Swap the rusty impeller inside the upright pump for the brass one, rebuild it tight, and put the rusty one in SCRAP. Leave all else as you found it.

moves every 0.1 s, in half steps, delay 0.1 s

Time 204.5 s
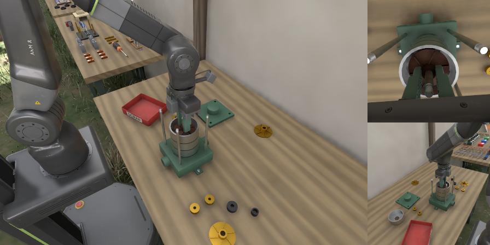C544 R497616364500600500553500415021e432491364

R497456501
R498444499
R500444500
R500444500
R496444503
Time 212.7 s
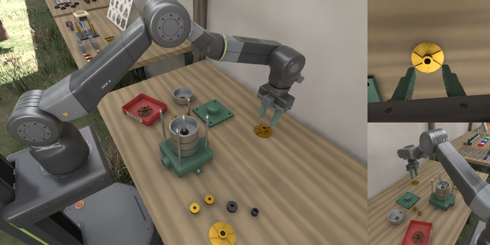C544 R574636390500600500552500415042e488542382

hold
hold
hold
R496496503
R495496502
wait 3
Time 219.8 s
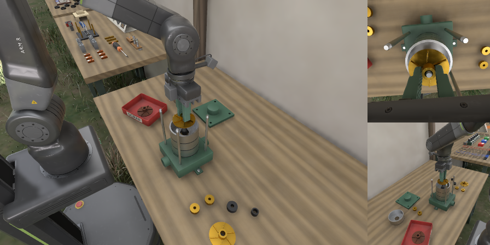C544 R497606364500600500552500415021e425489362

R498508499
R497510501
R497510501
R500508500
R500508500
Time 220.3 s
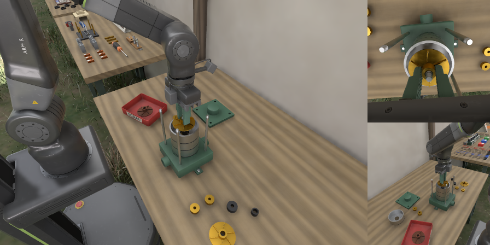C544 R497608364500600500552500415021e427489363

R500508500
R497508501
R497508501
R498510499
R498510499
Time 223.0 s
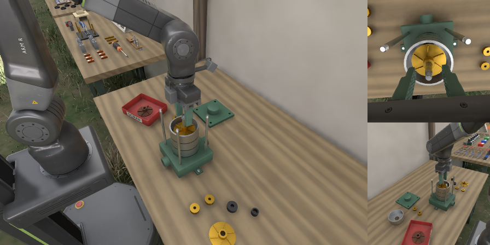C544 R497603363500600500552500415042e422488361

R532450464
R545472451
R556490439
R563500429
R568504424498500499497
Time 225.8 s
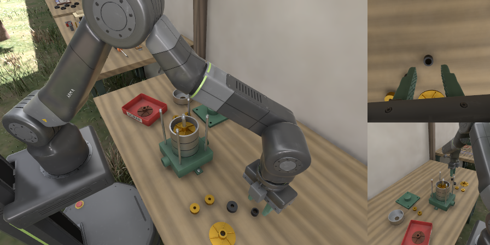C544 R546638311500600500553500415039e478523340

hold
R497524501
R497550501
R497560501
R497550501500500500461
R497530501
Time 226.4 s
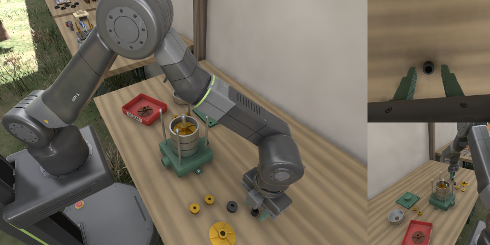C544 R546649311500600500553500415039e482529339

hold
R497498501
hold
hold
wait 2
R497476501
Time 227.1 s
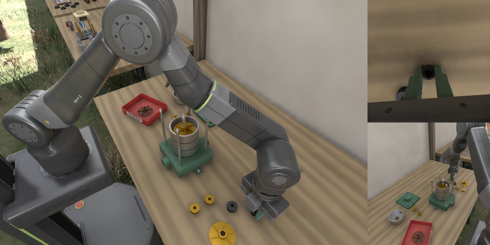C544 R546651311500600500553500415018e483529339

R497452501
R496424503
R495404506
R487392512
R482392518
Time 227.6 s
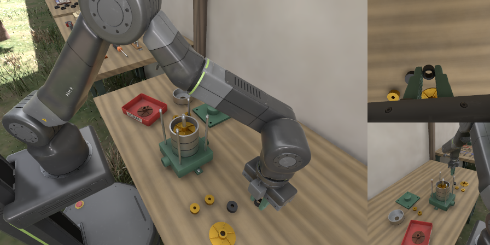C544 R545633312500600500553500415018e477521341

R473398527
R467404535
R457410545
R450418555
R441432562
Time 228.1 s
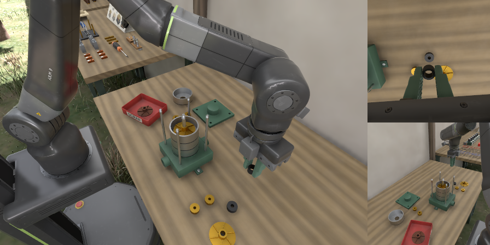C544 R535605323500600500553500415018e457503348

R436444568
R432454573
R428464576
R427474577
R426482579
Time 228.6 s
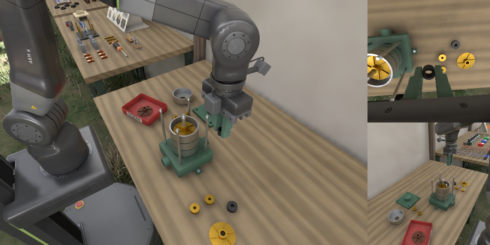C544 R517594342500600500552499415018e436492356

R427488577
R432496573
R438508565
R446518558
R463530542
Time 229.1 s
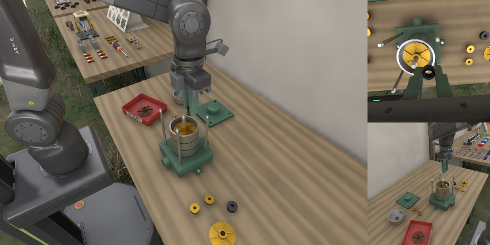C544 R501594359500600499553499415018e422488360

R478538522
R491528509
hold
hold
R498498499
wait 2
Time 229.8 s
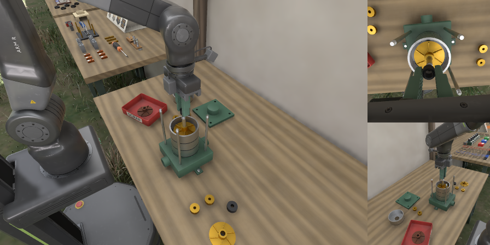C544 R497600364500600500553500415018e421488361

hold
R500500500
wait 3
R497500501
R496502498
R496504498
R498506499
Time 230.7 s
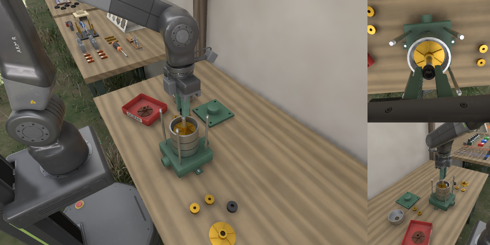C544 R497600364500600500553500415018e422488361

R499508502
R499510502
R498510499
R498510499
R498510499
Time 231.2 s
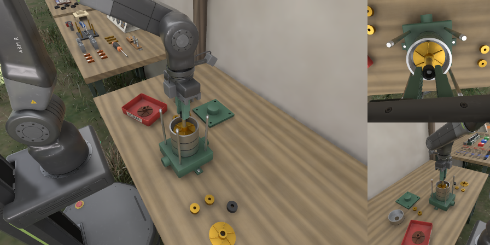C544 R497603364500600500553500415018e423488362

R499510502
R498510499
R498510499
R498510499
R499510502
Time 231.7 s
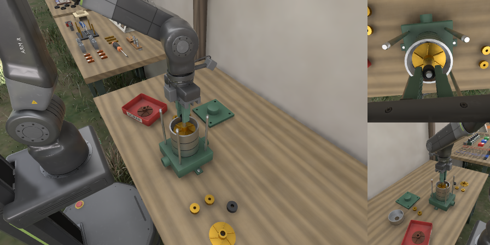C544 R497606363500600500553500415018e425489362

R499510502
R497508501
R498508499
R498510499
R499510502
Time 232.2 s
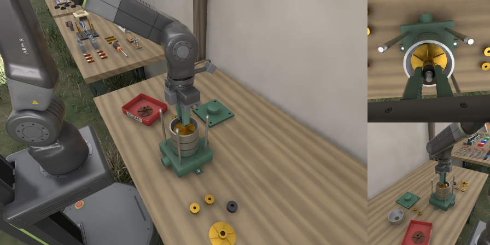C544 R497609364500600500553500415018e427489363

R499510502
R498510499
R498510499
R498510499
R497510501
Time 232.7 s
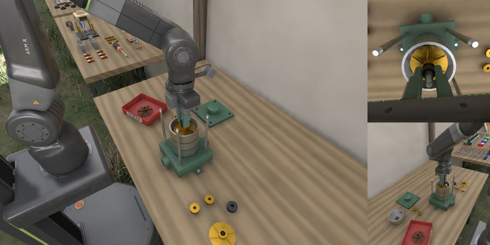C544 R497612364500600500553500415018e429490363

R497506501
hold
hold
R498500499
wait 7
R498500499500500500519
hold
hold
hold
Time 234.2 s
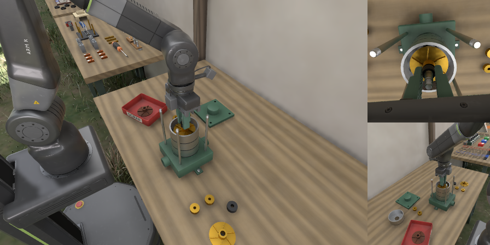C544 R497613363500600500553500415019e430490363

hold
R499498502
R499494502
R499482502
R498464499
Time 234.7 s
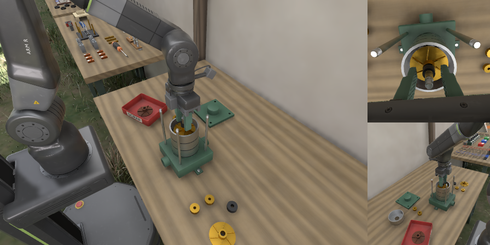C544 R497612364500600500553500415037e429490363

R498446499
R497436505500500500510
R497436523
R498442544500500500519
R497462563
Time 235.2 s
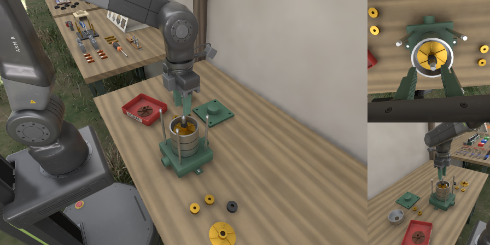C544 R497596368500600500553500415056e419487362

R498484580500500500513
R497498595
R497502604500500500512
R495504607
R497508608502500501513
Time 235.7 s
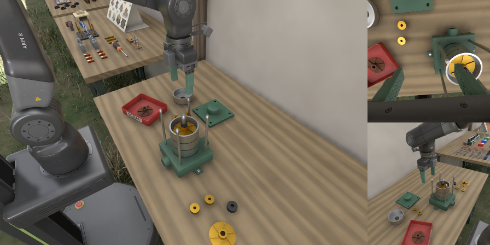C544 R496594394500600499552499415081e420488369

R497514608
R497518608503500499512
R497522608
R496528606502500501504
R496538601
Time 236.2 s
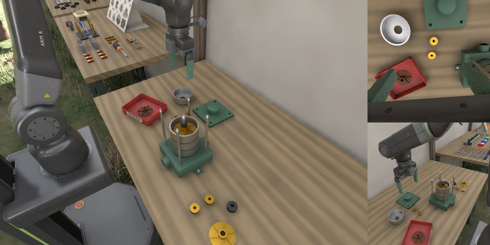C544 R495600423500600500552500415110e427493383

R497550595
R496564583501500498500
R498576571
R499588547
R498592526
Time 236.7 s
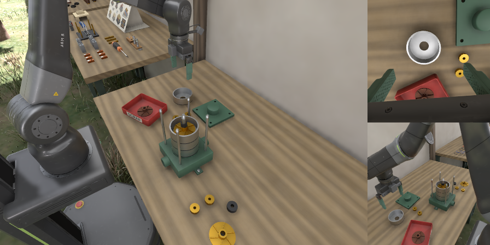C544 R494618444500600499552499415110e436503400

R498578508
R497556501
R499528497
hold
hold
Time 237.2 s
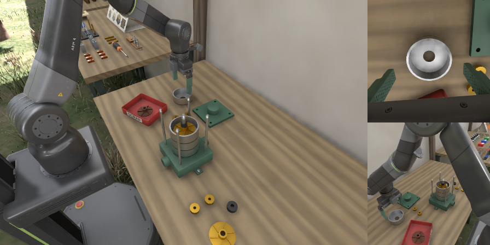C544 R494631446500600500552500415110e440508406

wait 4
R499498497
hold
hold
R499502497
R499518497
R499538497
R499550497
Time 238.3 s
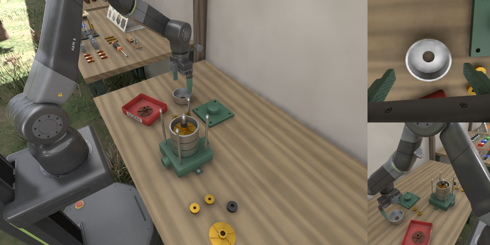C544 R494634445500600500552500415110e442510408

R498552499
R498548499
R499542497500500500460
R499524497500500500460
R499506497500500500460
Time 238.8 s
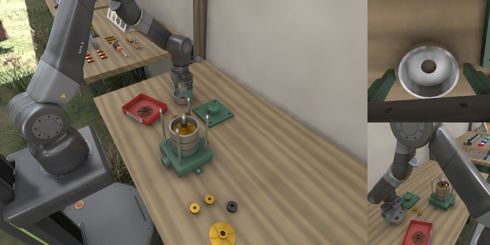C544 R494646445500600500552500415110e445516413

hold
R498500499500500500460
R498500499500500500490
R498500499502500501490
R498500499500500500490
hold
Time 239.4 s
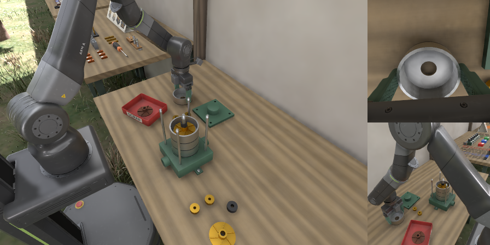C544 R494647445500600500552500415091e446516413

hold
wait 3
R499478497
R499454497
R500422496
R499400493
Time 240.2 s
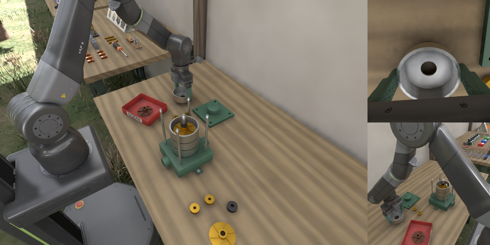C544 R494643445500600499552499415091e444514411

R501392485
R501396476
R502400465
R500404455
R500412442
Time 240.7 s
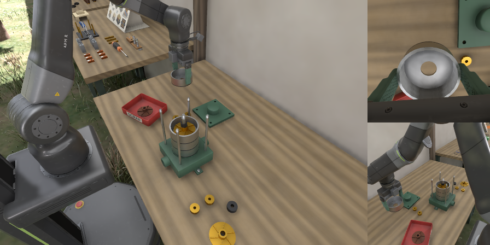C544 R494614439500600500552500415091e433499394

R501420431
R502430420
R501438413
R501448409
R501458404
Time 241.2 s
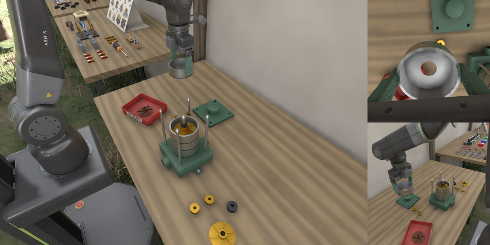C544 R495595419500600500552500415091e424491378

R501466400500500500500
R502472398
R502478398
R501484397
R501490397
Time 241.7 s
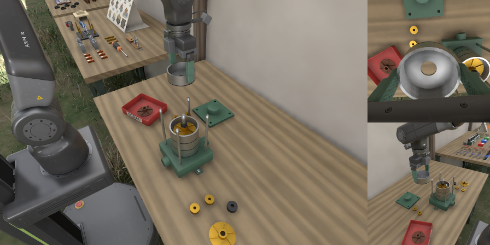C544 R496588392500600500553500415091e417487366

R501494400
R503500410
R502510420
R500530437
R500546455
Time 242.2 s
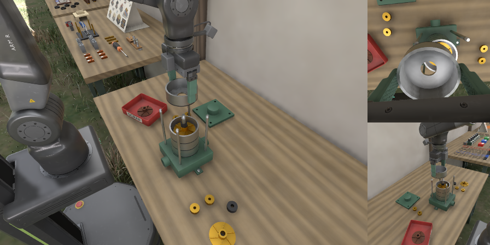C544 R497588370500600500553500415091e415487361

R501556476
R500556491
R497550501
R497540501
R499522502
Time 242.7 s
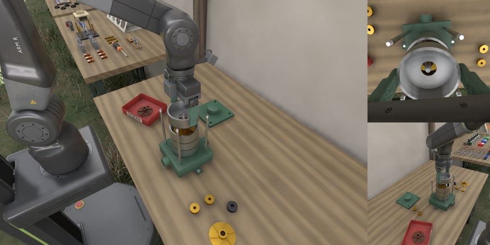C544 R497603363500600500553500415091e423488362

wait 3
R498496499
hold
R497496501
hold
hold
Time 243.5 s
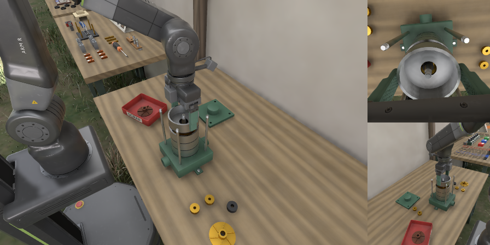C544 R497606363500600500553500415091e425489362

hold
R498498499
hold
R499500502
R499504502
R497506501
R498506499
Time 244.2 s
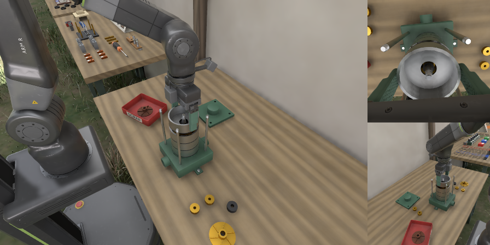C544 R497608364500600500553500415091e426489363

R498506499
R498506499
R497504501
R497504501
R497504501
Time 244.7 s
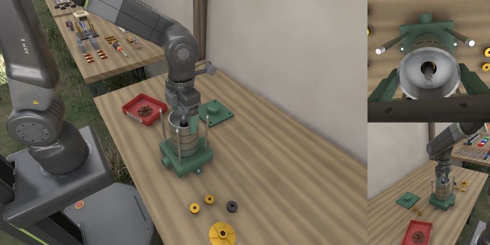C544 R497610364500600500553500415091e428490363

hold
hold
R498496499
hold
hold
hold
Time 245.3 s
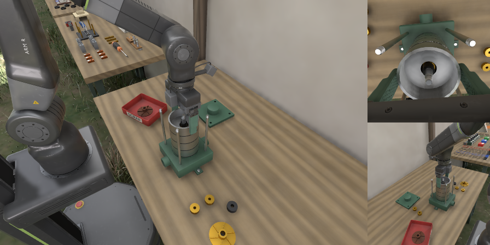C544 R497610364500600500553500415091e428490363

R499500502500500500518
hold
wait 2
R498498499
R498472499
R498438499500500500491
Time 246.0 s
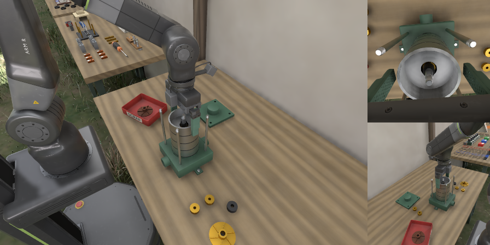C544 R497610364500600500552500415109e427489363

R502426487
R506434470500500500482
R516454450
R522474435500500500474
R526492421
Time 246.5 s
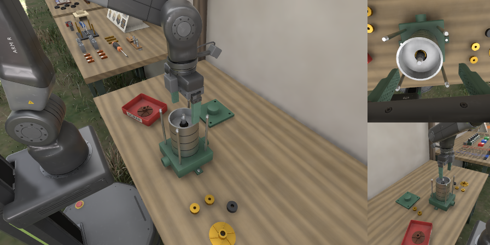C544 R500594356500600500553500415081e421488359

R529500412500500500487
R533506404
R534510403498500499488
R531516404
R530520405498500499488
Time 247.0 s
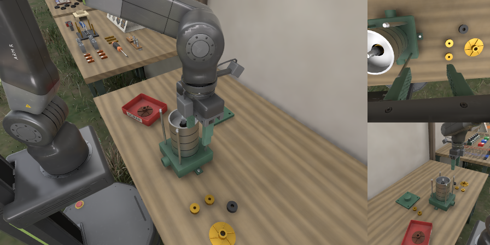C544 R509595331500600500553500415054e433491352

R531528408
R530536410
R529550416
R525560423
R521572437
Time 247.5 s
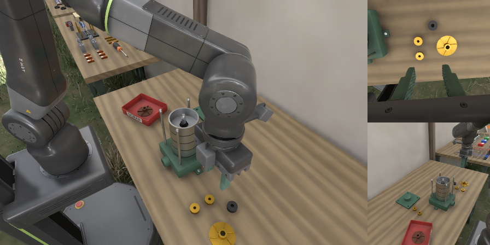C544 R517606307500600500553500415042e449499341

R516584450
R510592467
R505594482
R501580494
R498562499500500500500
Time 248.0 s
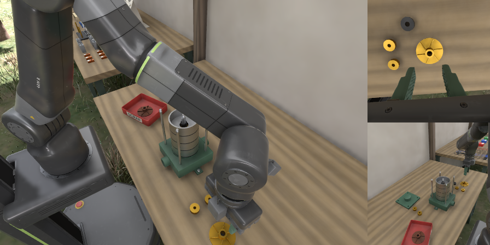C544 R521627297500600500552500415042e461508334

R497534501
R497512501
hold
hold
hold
hold
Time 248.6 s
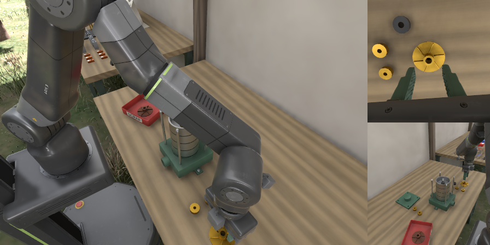C544 R521636296500600500552500415042e465512332

hold
R498496504
hold
R497498501
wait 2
R499516502
R499542502
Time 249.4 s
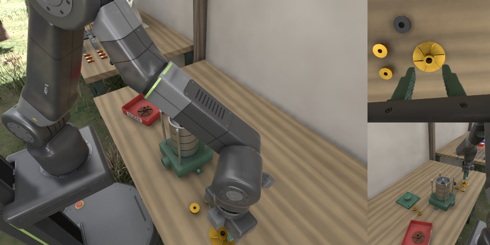C544 R521637296500600500552500415042e466513332

R500556500
R500556500500500500460
R497536501500500500460
R497514501500500500460
R497500501499500497460
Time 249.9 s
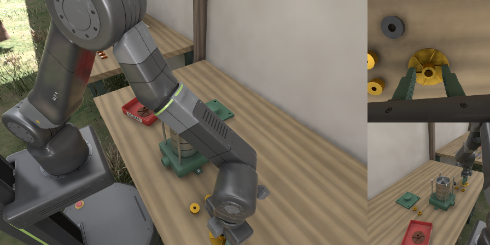C544 R521649296499600500552501415021e472519330

hold
R497498501500500500500
hold
hold
R500476500
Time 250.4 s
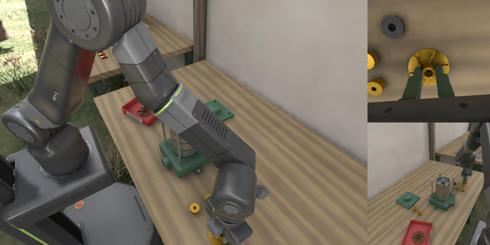C544 R521649296500600500552500415021e472519330

R500452500
R496422503
R495402506
R493392514
R491394522
